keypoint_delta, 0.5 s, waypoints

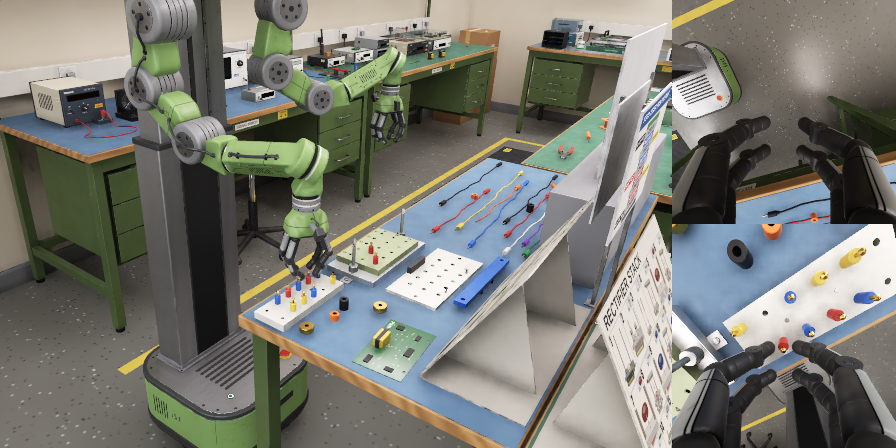R -49 628 1084, 0 100 0, -91 0 -41, 18, tips 18 -17 146, 18 17 147, -18 17 146, -18 -17 147. L 190 551 1850, 0 100 0, 84 0 55, 30, tips 18 23 146, 18 -23 147, -18 -23 147, -18 23 147. Base. Camera 1472, 1 43 90, 100 -3 0

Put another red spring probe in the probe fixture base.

R500509501496500498504500502t500502500i500497500m500498500r500503500 L500500501503500501495500496t500500501i500500500m500500500r500500500 B500500500
